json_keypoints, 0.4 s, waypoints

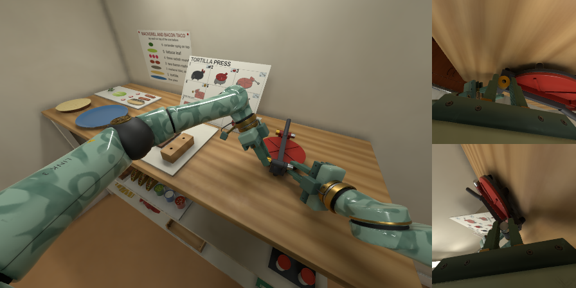R 545 -159 57, 85 38 -37, -44 11 -89, 19. L 568 -79 58, -26 -57 -78, 96 -25 -14, 24. Base. Head 11 40. Camera 203 15 404, 76 15 -64, 19 -98 0
{"right": {"points": [443.3, -205.0, 101.2, 553.5, -161.3, 74.5, 536.6, -157.1, 39.8]}, "left": {"points": [599.6, -10.4, 151.5, 589.3, -85.0, 55.5, 547.1, -73.9, 61.5]}, "base": [0.0, 0.0, 0.000], "head": [0.192, 0.690]}

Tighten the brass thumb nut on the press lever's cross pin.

{"right": {"points": [475.2, -213.9, 136.9, 555.3, -162.8, 63.0, 539.5, -158.8, 51.3]}, "left": {"points": [554.7, 2.2, 143.3, 577.1, -79.9, 58.0, 558.6, -75.1, 50.9]}, "base": [-0.1, -0.4, 0.000], "head": [0.190, 0.691]}
